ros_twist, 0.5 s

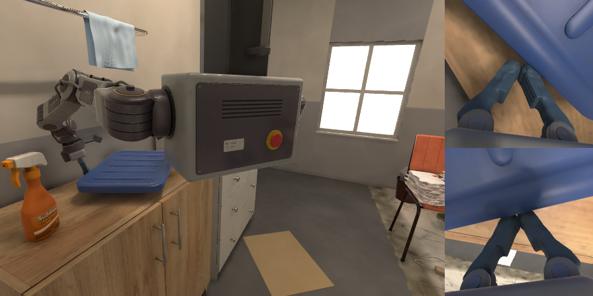R 457 -14 864, 7 11 -99, 89 -46 1, 0. L 491 325 865, 2 -26 -96, -100 -5 0, 0. Base. Camera -457 304 1204, 82 -50 -28, -51 -86 3

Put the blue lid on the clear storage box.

right_twist: {linear: {x: -0.002, y: 0.000, z: 0.004}, angular: {x: 0.00, y: 0.00, z: 0.00}}
right_gripper: {position: 0.000}
left_twist: {linear: {x: -0.001, y: -0.001, z: 0.004}, angular: {x: 0.00, y: 0.00, z: 0.00}}
left_gripper: {position: 0.000}
cmd_vel: {linear: {x: 0.000, y: 0.000}, angular: {z: 0.000}}
